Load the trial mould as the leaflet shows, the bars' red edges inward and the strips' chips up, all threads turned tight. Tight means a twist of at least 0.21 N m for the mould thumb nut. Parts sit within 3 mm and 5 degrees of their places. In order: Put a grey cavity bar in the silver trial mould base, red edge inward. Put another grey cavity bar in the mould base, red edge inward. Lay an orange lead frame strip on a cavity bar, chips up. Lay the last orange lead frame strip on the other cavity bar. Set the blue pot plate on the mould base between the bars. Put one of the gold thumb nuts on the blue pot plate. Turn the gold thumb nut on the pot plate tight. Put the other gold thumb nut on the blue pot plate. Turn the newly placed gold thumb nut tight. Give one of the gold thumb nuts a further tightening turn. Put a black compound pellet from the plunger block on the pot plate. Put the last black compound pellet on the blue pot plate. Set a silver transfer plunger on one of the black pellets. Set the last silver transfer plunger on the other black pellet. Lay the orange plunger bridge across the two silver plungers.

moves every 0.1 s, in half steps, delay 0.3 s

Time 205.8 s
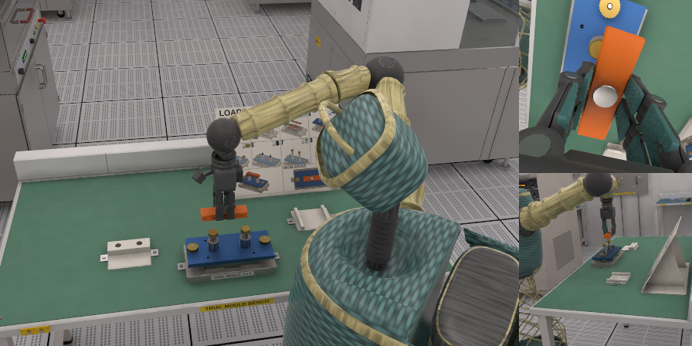C534 R480738553499600501481499598036e586660607

hold
hold
R498506501
R498512504e498512504
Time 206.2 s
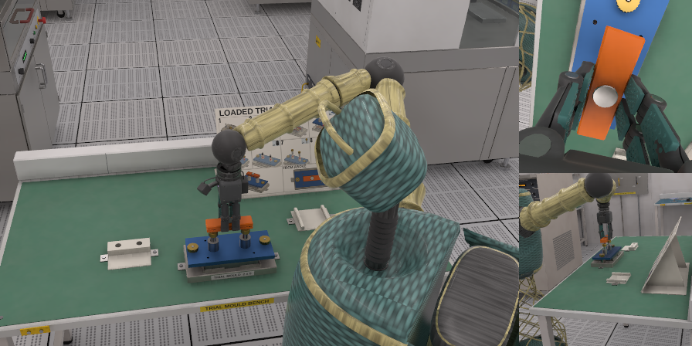C534 R482743550500600500481500598036e585662607

R497510502
R498506501
R499506498
R501508497
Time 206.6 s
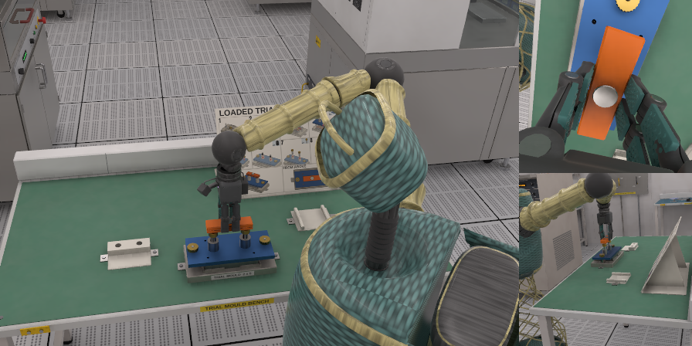C534 R482744551500600500481500598036e585663608

R500510500
R500512500
R500512500
hold
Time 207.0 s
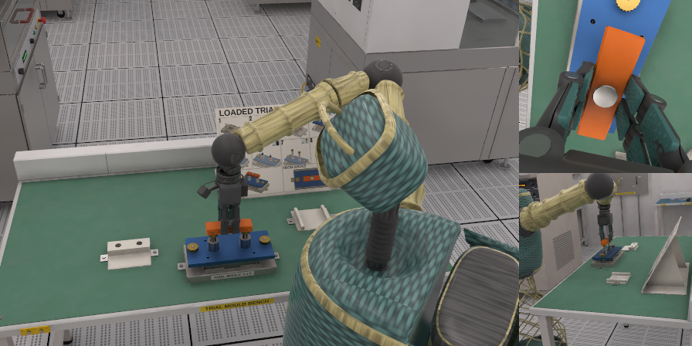C534 R482746551500600500481500598036e584663608

hold
hold
R501500502499498506500
R500490500500498507500
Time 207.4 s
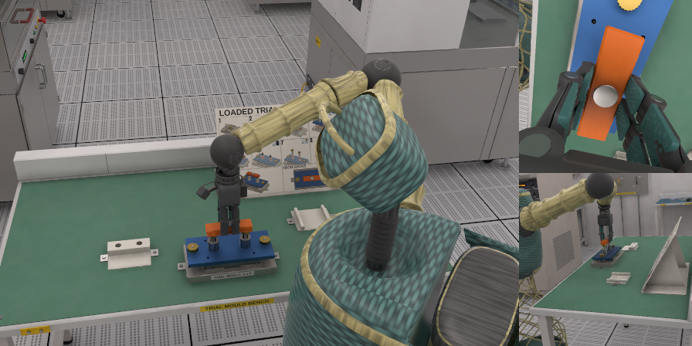C534 R482746550501600500481501598036e583663608

R502482499500500507500
R501478497
R501484497
hold
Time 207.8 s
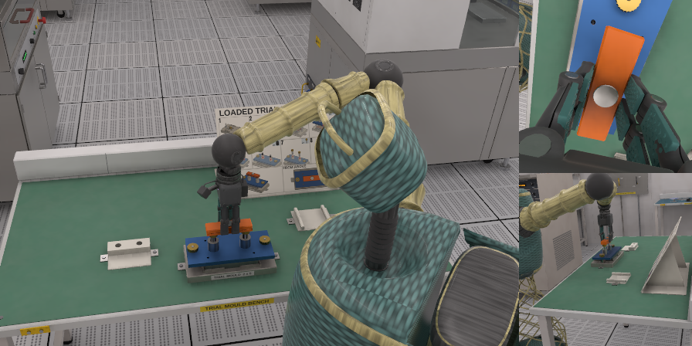C534 R482746551499600499480500598036e586664608

hold
hold
R501502497
R501506497
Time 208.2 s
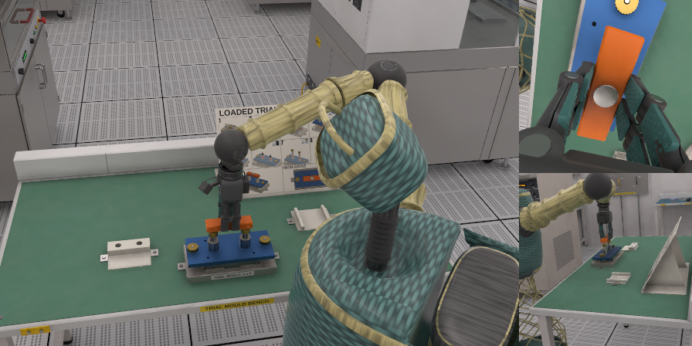C534 R482743551497600499480500598036e587663608

R501510497499500503500
R502510499
hold
hold
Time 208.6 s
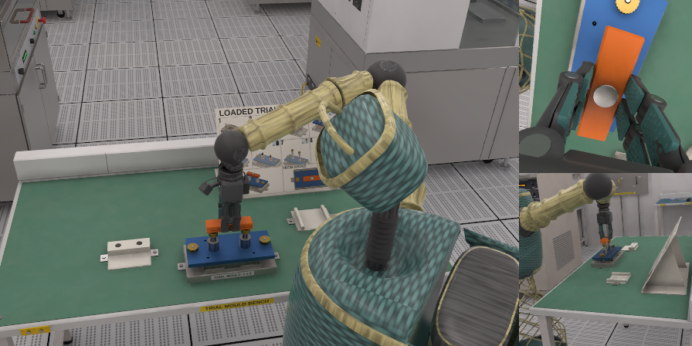C534 R482744550497600499480500598036e587663608

hold
hold
R499502498
R499504498
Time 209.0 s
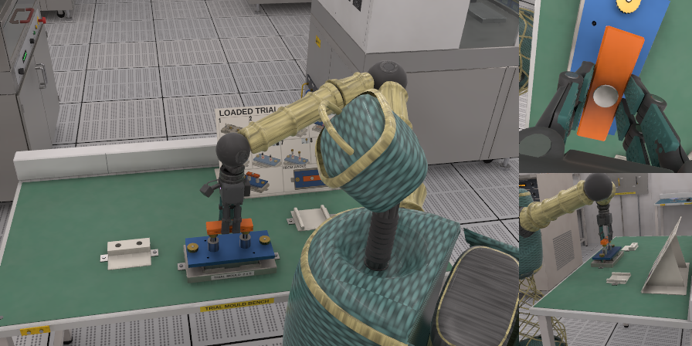C534 R482745550496600499480500598036e588664608

R500506500
R500506500
R502506499
R499506498
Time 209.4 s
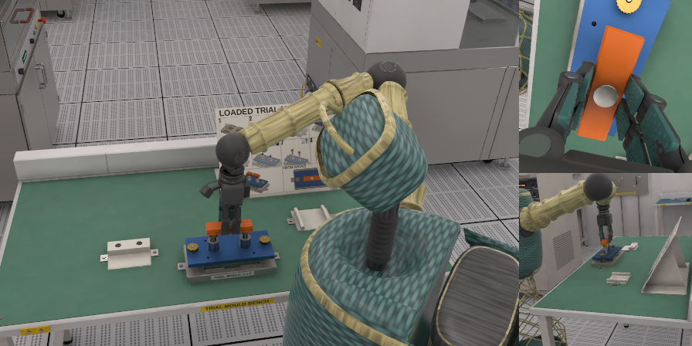C534 R482746550496600499480500598036e587664608

hold
hold
hold
R500502500500500500518
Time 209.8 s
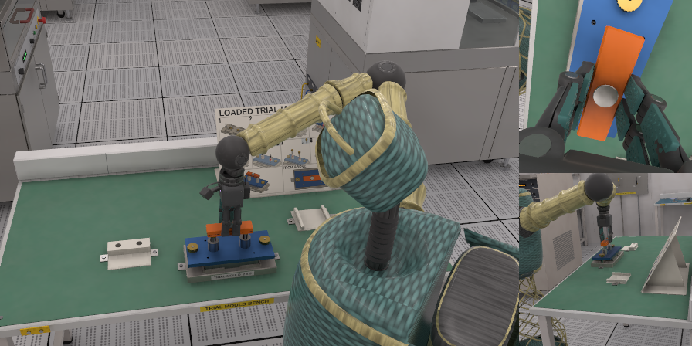C534 R482747550496600499480500598036e587665608

hold
hold
R501500497499500503500
R501498497
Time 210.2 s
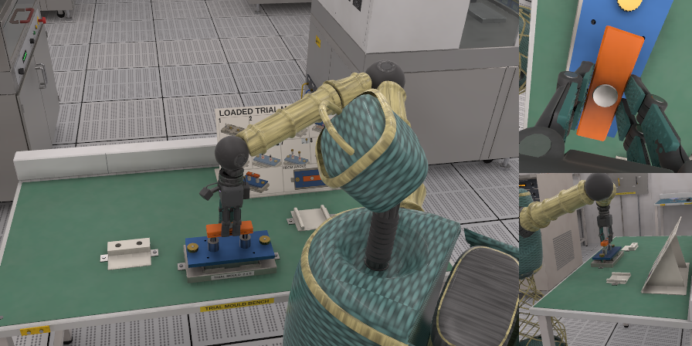C534 R482748551497600499480500598044e586664608

R500488500e506504501
R500478500e503500498
R500472500e505494497
R499464498e504490495
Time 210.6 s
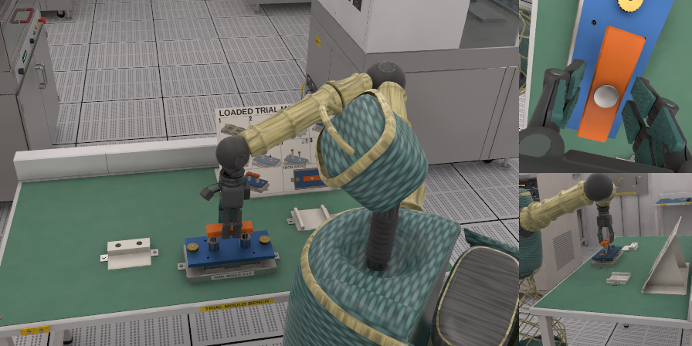C534 R482747550496600499480500598054e587665608

R499448498e507484493
R499432498e512480492
R501420497e509476489
R501420497e509474489
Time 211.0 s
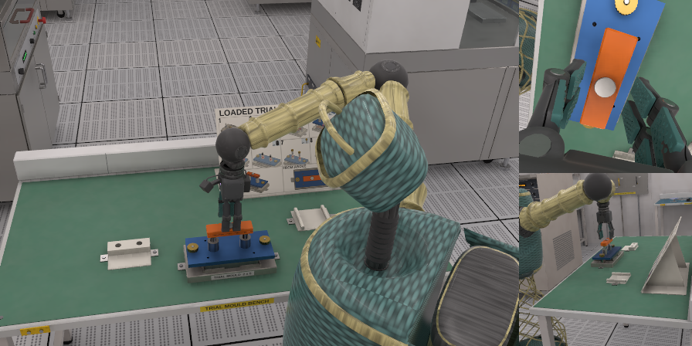C534 R482740551496600499480500598054e589664608

R499436498e506478491
R497458499e501486494
R500480500
hold
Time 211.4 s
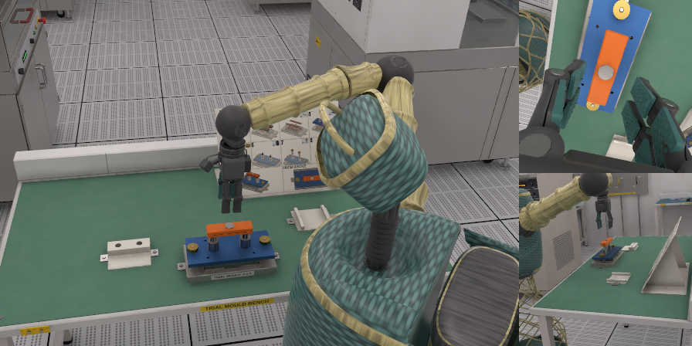C534 R482724550496600499481500598054e591659606

hold
hold
hold
hold
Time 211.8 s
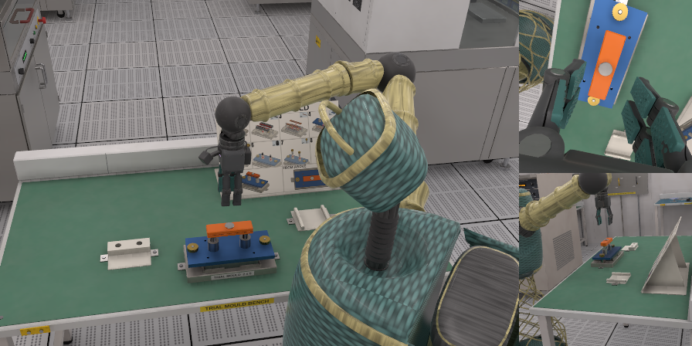C534 R482720550496600499480500598054e592657605

hold
hold
hold
hold
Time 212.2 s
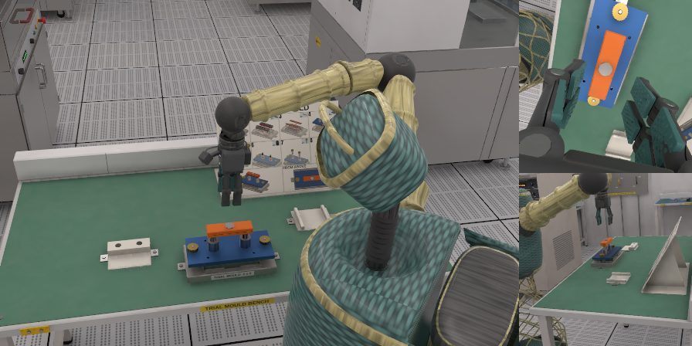C534 R482720550496600499480500598054e592657605

hold
hold
hold
hold
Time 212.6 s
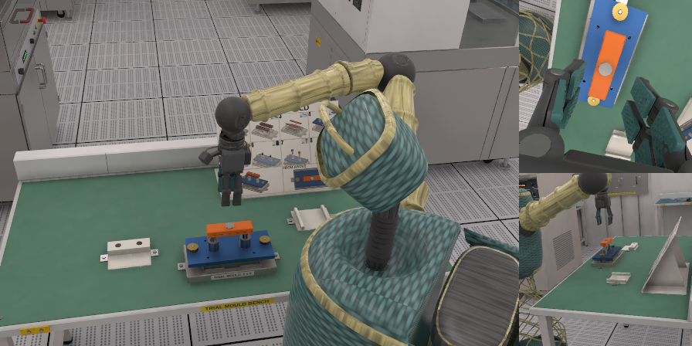C534 R482720550496600499480500598054e592657605

done
